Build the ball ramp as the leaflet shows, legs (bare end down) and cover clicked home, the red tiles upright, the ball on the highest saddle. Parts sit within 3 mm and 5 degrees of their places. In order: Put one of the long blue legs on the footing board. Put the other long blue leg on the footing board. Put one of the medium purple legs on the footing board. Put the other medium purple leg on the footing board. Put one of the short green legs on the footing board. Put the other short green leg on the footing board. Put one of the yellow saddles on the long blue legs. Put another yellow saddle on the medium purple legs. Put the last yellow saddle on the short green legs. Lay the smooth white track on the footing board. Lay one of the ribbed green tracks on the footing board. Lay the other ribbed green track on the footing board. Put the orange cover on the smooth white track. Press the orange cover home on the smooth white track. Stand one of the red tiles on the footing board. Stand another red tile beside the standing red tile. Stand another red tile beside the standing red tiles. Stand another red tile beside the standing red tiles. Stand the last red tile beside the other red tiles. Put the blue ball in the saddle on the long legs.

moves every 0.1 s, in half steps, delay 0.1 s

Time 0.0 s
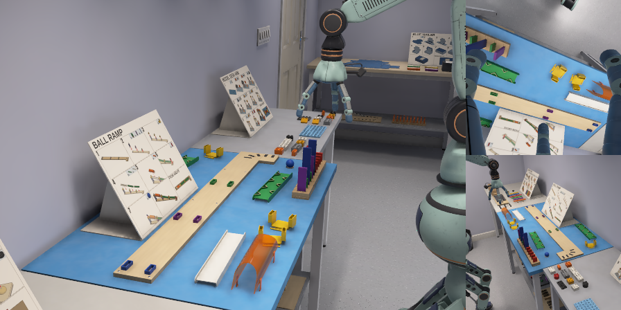C517 R568587640499600500457500410142t500418647i571541647m429541647e645491616

hold
B501501500
B503505502
B507511504
B510517506
B513522507
B516526508
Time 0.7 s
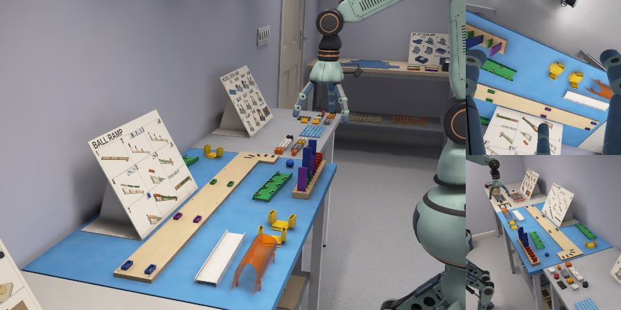C517 R564587636499600500458500409142t500418647i571541647m429541647e641491614

B518529510
B520532511
B522534512
B522535512
B522536512
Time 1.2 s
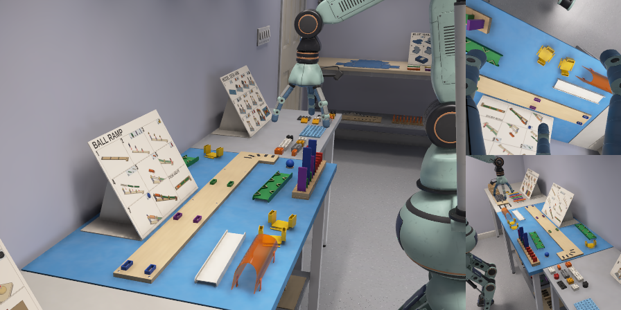C517 R547587622499600500461500408142t500418647i571541647m429541647e625491603

B522537512
B522536512
B521534512
B519530510
B517527509
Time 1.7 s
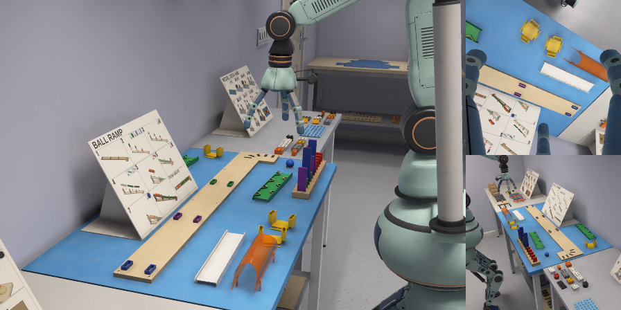C517 R527587604499600500466500406142t500418647i571541647m429541647e607491589

B514523508
B511519507
B509514505
B506509503
hold
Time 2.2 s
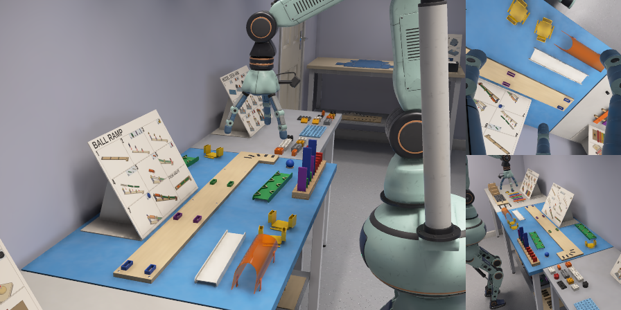C517 R516587593499600500468500405142t500418647i571541647m429541647e596491580

hold
hold
R506502511t500512500i490494500m510494500
R508506523
R516510536t500511500i491495500m509495500
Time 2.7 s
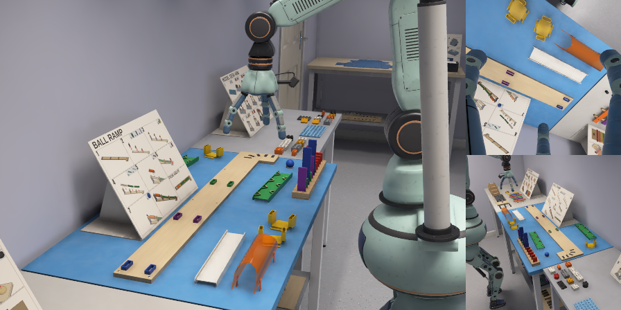C517 R516587594499600500469500405142t500420647i569540647m431540647e595491579

R524512550t500507499i491495499m509495499
R528512560t500506500i491495500m509495500
R529514563t500505500i491495500m509495500
R531516565t500506500i490494500m510494500
R530516567t500507500i490494500m510494500
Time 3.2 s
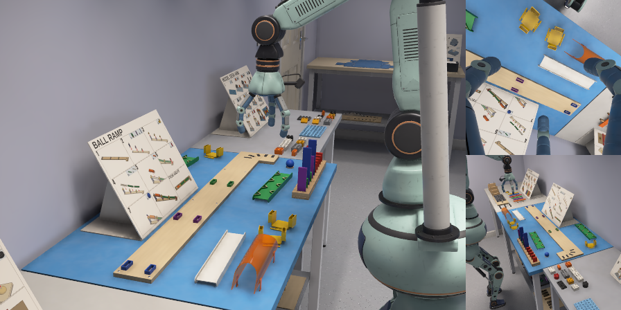C517 R522590607499600500469499405109t500435647i553531647m447531647e596491579

R531516565t500508500i490494500m510494500
R532516566t500508500i490494500m510494500
R532516566t500508500i490494500m510494500
R531516565t500508500i490494500m510494500
R531516565t500508500i489494500m511494500
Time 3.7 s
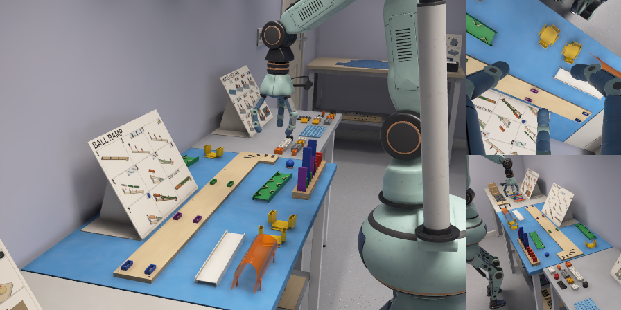C517 R531595626499600500469500405079t500447647i539522647m461522647e593492581

R530516567t500511500i489494500m511494500
R532516568t500512500i489494500m511494500
R532516568500500500500t500512500i495497500m505497500
R531516565t500512500i495497500m505497500
R531516565t500510500i499499500m501499500
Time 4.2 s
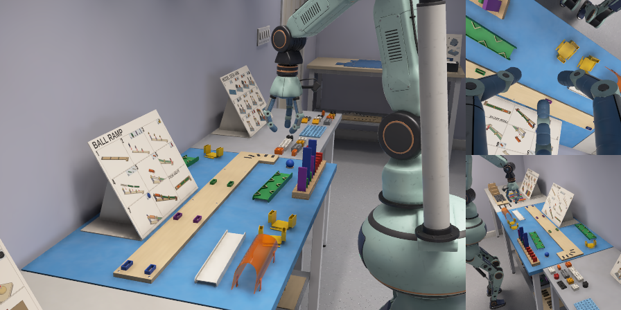C517 R539599644499600500469499405046t500462647i524514647m476514647e588493587

R531516565t500507498i489494496m511493496
R530516567t500505500i499500500m501500500
R530516567t500507498i492495497m508496497
R531516565t500513496i487493494m513493494
R532516566t500500501i503502501m497502501
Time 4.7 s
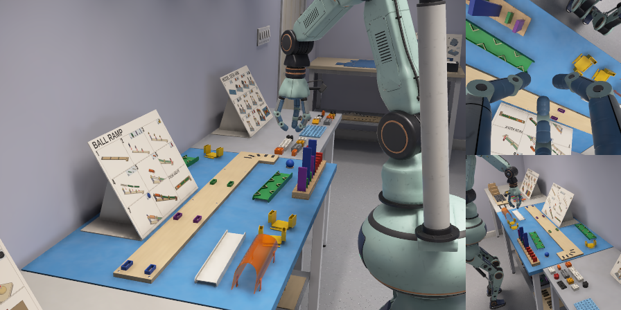C517 R547603662499600499469499405030t500475646i519511646m481511646e584496598

R532516568t500496502
R532518568
R531518565
R531516565
R531516565
